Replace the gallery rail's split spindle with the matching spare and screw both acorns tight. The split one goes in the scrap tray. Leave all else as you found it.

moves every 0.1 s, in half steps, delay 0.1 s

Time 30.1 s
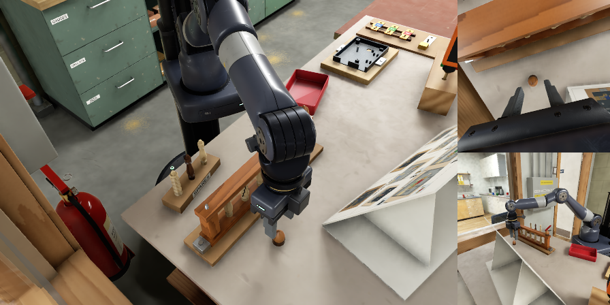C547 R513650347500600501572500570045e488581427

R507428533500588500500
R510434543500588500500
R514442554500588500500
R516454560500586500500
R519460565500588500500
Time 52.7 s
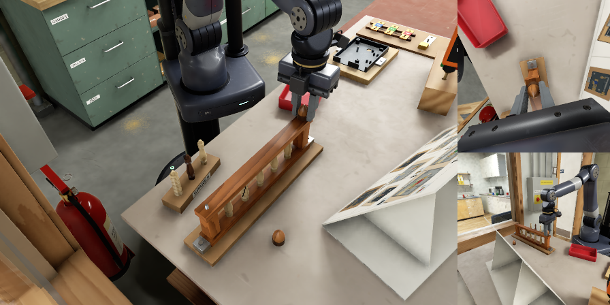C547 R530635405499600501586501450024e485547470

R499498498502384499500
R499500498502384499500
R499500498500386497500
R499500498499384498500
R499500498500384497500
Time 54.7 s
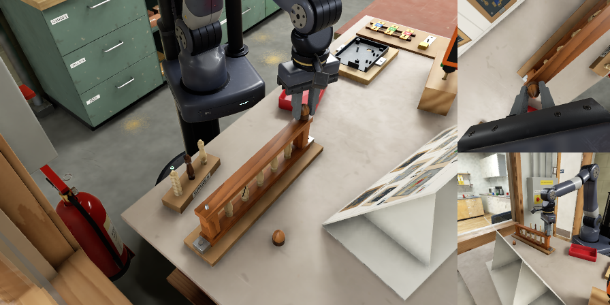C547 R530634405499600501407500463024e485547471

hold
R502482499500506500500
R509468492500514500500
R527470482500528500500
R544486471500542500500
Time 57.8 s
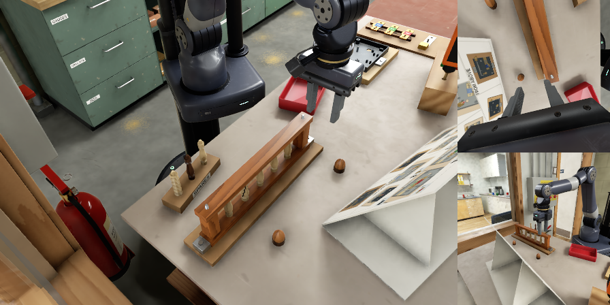C547 R537628398500600501425499566044e489550466

R456540522
R473550512
R491548505
R498532501
R500516500
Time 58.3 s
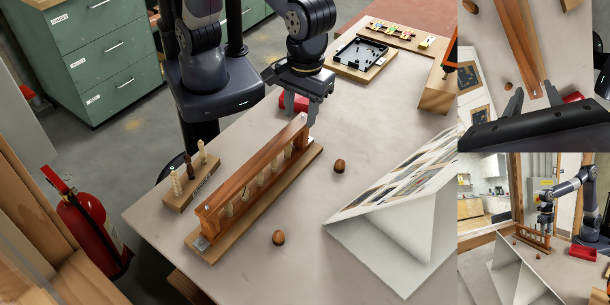C547 R528637403500600501424499565044e485548469

hold
R498500501
R498498501500500500460
R498498501500500500460
R497498500500500500461
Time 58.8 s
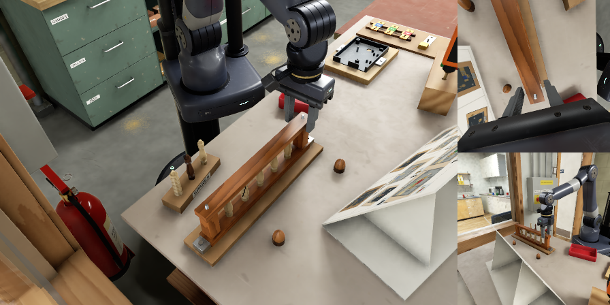C547 R528640403500600501424499565039e486548468

hold
hold
hold
R497492500497500503500
R497484500495500504500
R498478501494500505500
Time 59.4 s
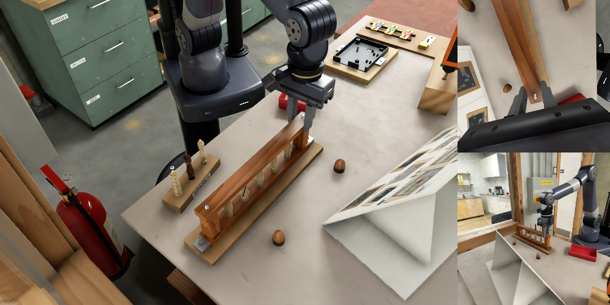C547 R528639403498600500424498565029e486548469

R498474501494500505500
R497472500
R497470500497500500500
R497470503497500500500
R497470503
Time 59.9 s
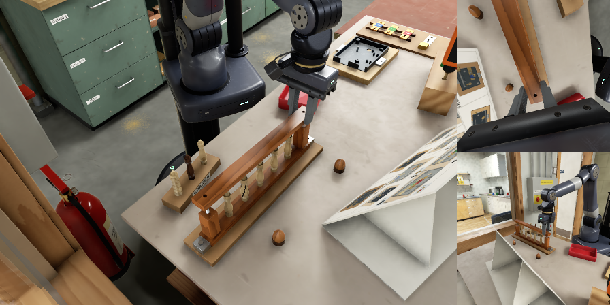C547 R528633402496600497424499565029e485547471

R498482501
hold
hold
hold
hold
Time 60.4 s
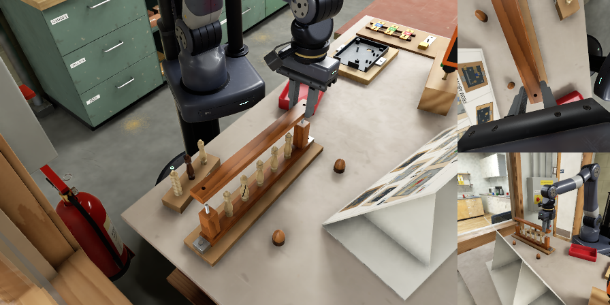C547 R528630403496600497424499565029e484546472

R497498500
R495492504498498501500
R493480511
R488482526500496500500
R478500545502494499500
R471524561502492499500
R466544568502492499500
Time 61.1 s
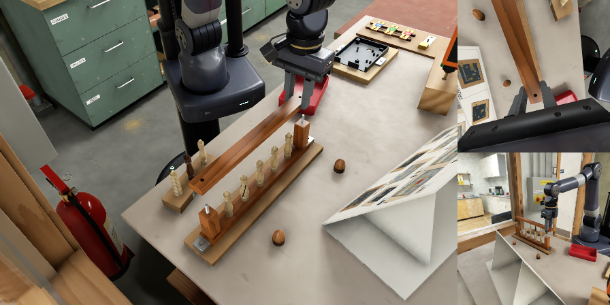C547 R524629410497600497422499562029e480543479

R467560567504492499500
R471568561504490499500
R472576557502490499500
R474578553502492499500
R476574549502492499500
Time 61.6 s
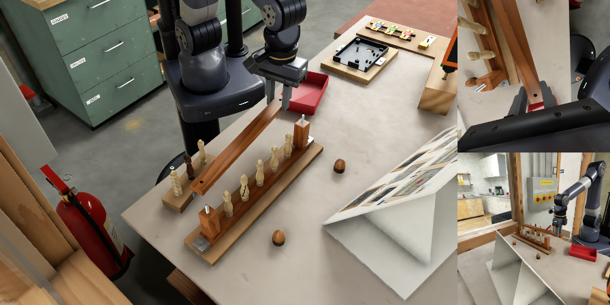C547 R516648427498600500417499555029e476542485

R481566540502492499500
R488554526502494499500
R493538511
R497524503
R497512500
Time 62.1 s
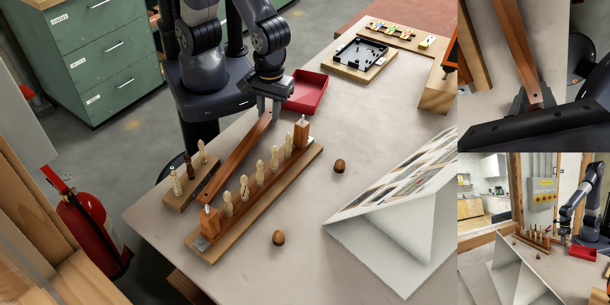C547 R513662434499600501414499551029e478543482

R499506498500500500515
hold
hold
hold
hold
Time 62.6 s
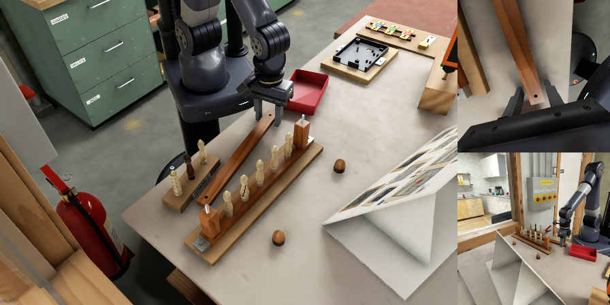C547 R513664434499600501414499551044e479543480

hold
R498472501497508500500
R497444497496520498500
R494420487492542499497
R491408474489564499500
R488404461486574496500
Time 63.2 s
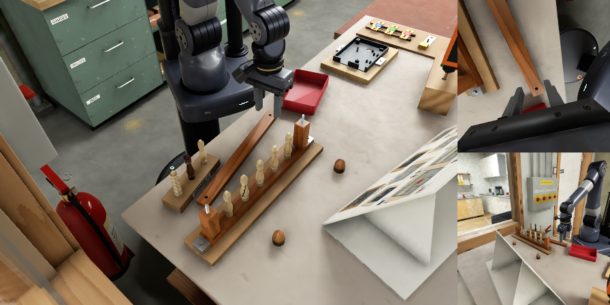C547 R512651432500600496428502570041e472541491

R484404450486578493500
R482408445486578493500
R480414439487576490496
R479420431485576489500
R477424426486576486500
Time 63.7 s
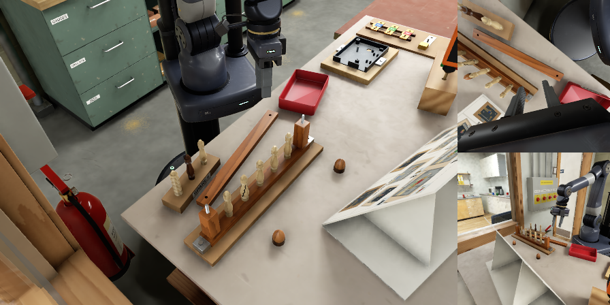C547 R508626417500599484494516598037e468540496

R473436418486574483500
R471452412486574483497
R471476407486572483500
R474502404486570480500
R477534407485572476500
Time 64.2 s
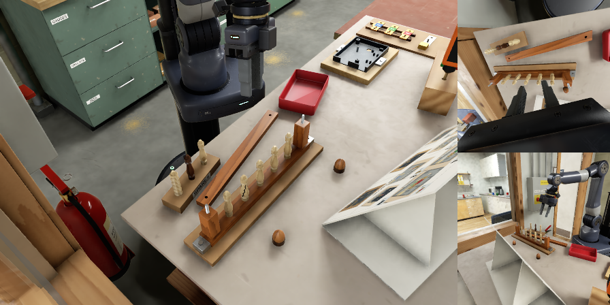C547 R501613393499596471562523575034e471541486

R482558416484572474497
R486574428482572473500
R492582438484568472500
R496580449485562473500
R498574457488550476500
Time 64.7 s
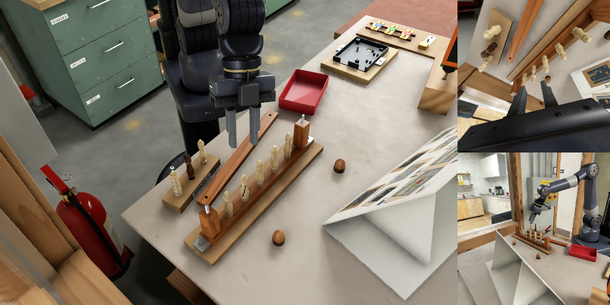C547 R497631372498591459598509516031e475546470

R500562469493530485500
R498548479
R498528488
R499514496499500498469
R500504500
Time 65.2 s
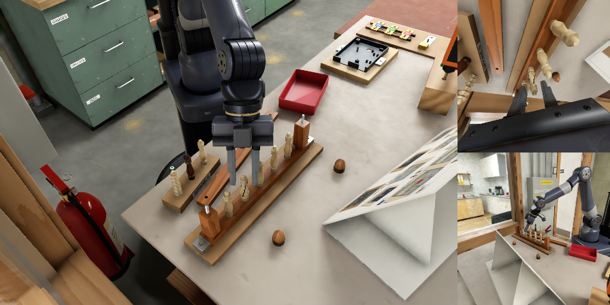C547 R497644365498590456600500496031e477549462

hold
hold
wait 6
R500498503
hold
hold
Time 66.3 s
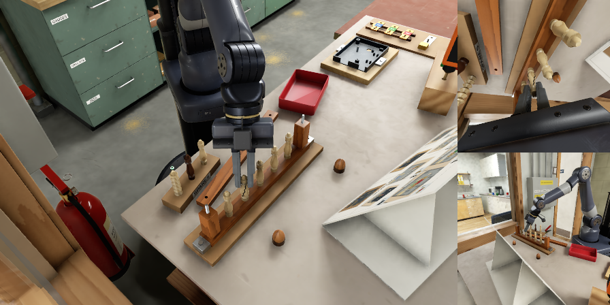C547 R497645365498589455600500496013e477549462

R500482503
R500462503
R500442503503502500500
R501434507506504498500
R504422517510506497500
R509412529513508494500
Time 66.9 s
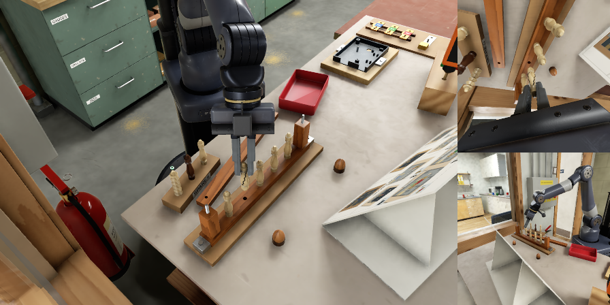C547 R497632366498591459600499494013e475547467

R517422545513508494500
R526440562515508496500
R535466578515508496500
R542492590515508496500
R543512594515508496500
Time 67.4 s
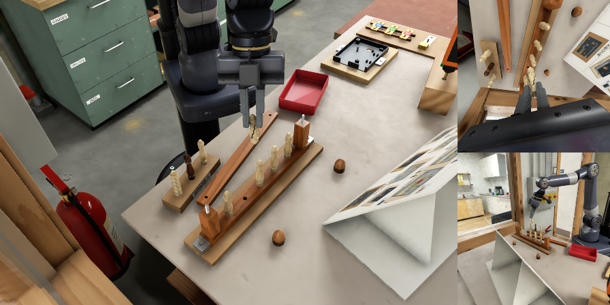C547 R505616382500596471599496486013e474543479

R539524593515508496500
R539530593515508496500
R542530593516510494500
R540530591516510494500
R540530591516508497500
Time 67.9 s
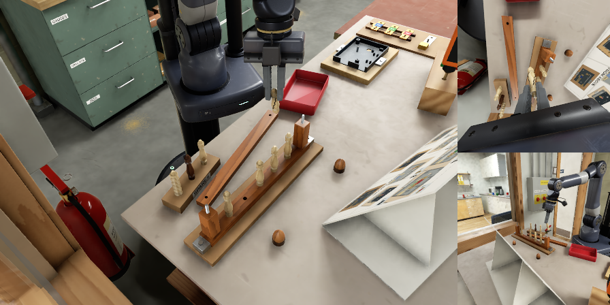C547 R515622406501598482597495478013e473541487

R542530593516508497500
R542528593515510496500
R540528591515510496500
R542528593516508497500
R542528590516508497500
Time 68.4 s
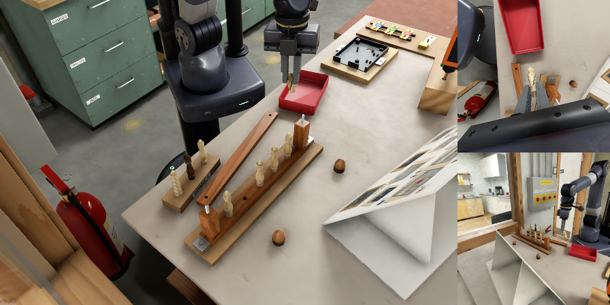C547 R528631434503600497595496468013e472541493

R542530590516508497500
R540532591516510497500
R538532586516508497500
R530526564513506497500
R519520541509504498500
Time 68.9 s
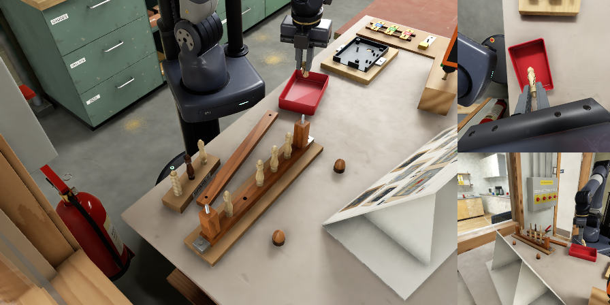C547 R538639458505599511592500460013e474541494

R510512521504504499500
R502506509
R500502503502500499500
hold
hold
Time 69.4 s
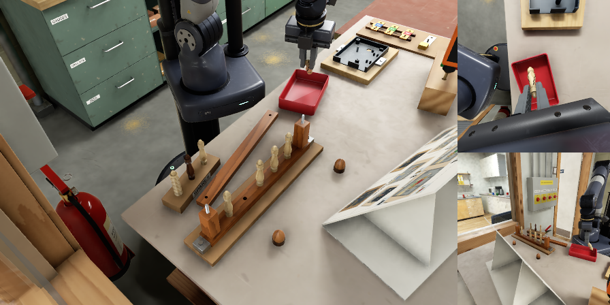C547 R541642462506599514591501458013e475541494

hold
hold
R499498498
R497500497
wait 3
R500520500500500500508
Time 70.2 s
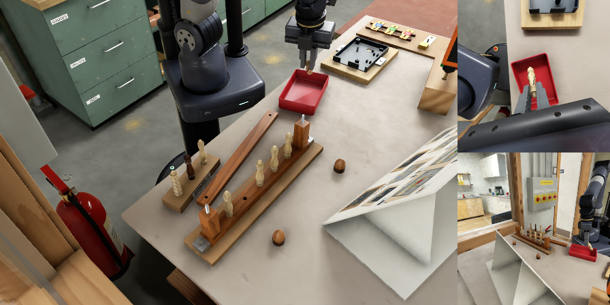C547 R540642462506599514591500458013e475541493

R499542498
R497548497
R495542491500500500500
R491534484
R488528476
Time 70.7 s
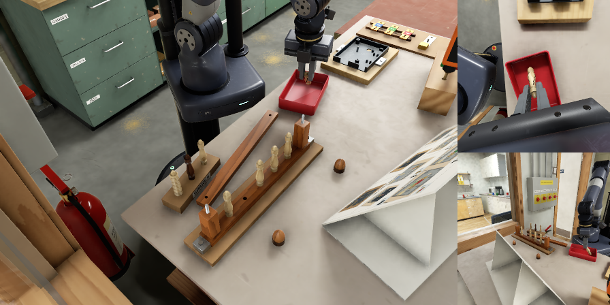C547 R540652461505599514591501459014e481542489

R488528476
R488530479
R490530482498500501508
R491530486498500501516
R496518493
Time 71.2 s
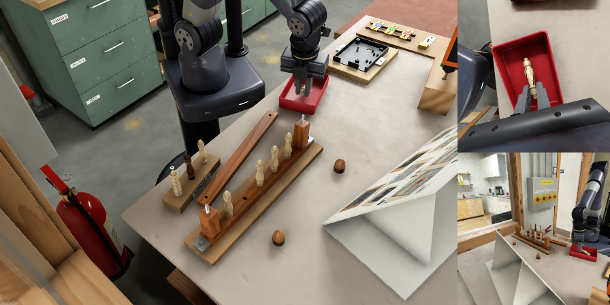C547 R537661455505599514591501458019e486544484

hold
R497498500
R497498500
hold
hold
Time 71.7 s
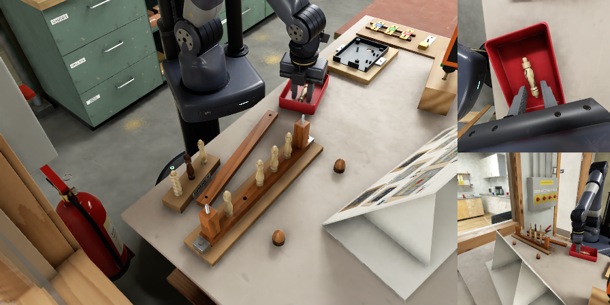C547 R537662454505599514591501458030e486544483

R497478500
R496456498499498498500
R481450487494494500500
R466454472487490500500
R446458454482488500500
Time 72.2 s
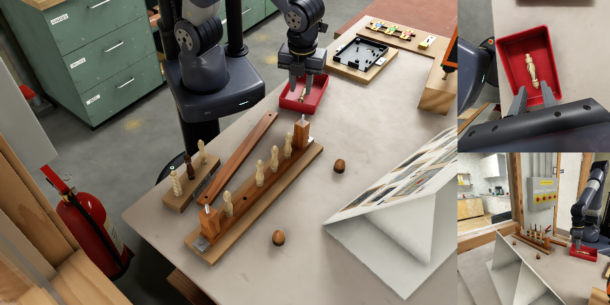C547 R535654452505599510592499461030e481542487

R430464442480486501500
R423474437480484501500
R423480434480484501500
R423480434480484504500
R420480434478484505500
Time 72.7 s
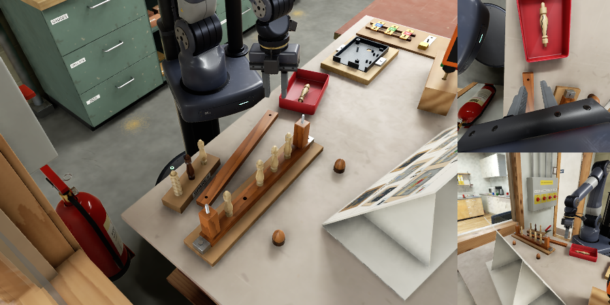C547 R514645434505599491597493477030e468540496

R420480434478484505500
R420480434478484505500
R423480434478484505500
R422480435478484505500
R420480434480484507500
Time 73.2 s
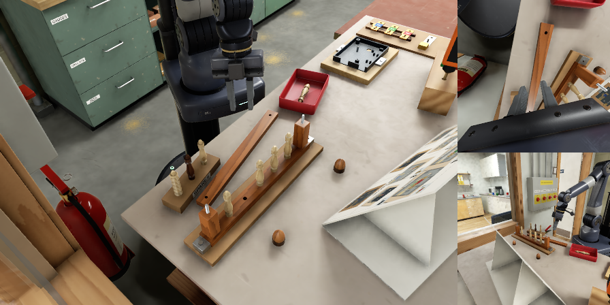C547 R492639416504596472600494494030e465540501

R422480432480486507500
R426484434480486507500
R433488439481488508500
R455498456487492506500
R477508472493496504500
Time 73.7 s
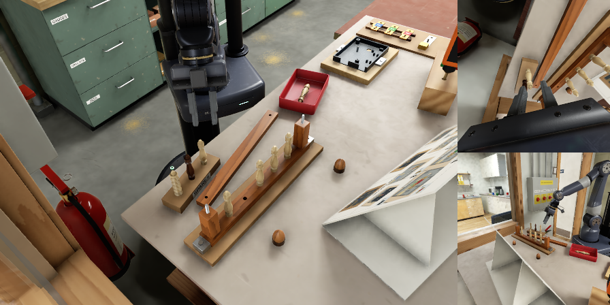C547 R475636401503591458600499506030e466540499

R490508485
hold
R499500498
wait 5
R500500503
hold
